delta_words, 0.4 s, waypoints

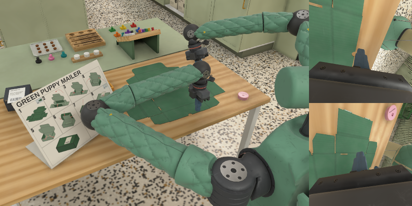R 250 795 1266, 28 90 -33, 73 -42 -54, 0. L 215 868 1045, 3 100 -6, 44 -7 -90, 0. Base. Camera 910, 0 62 78, 100 0 0

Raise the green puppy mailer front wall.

R left 79 down 42 near 44 tipnear 2 cw 17 tipright 6 open 1 L left 1 tipaway 0 B500500500
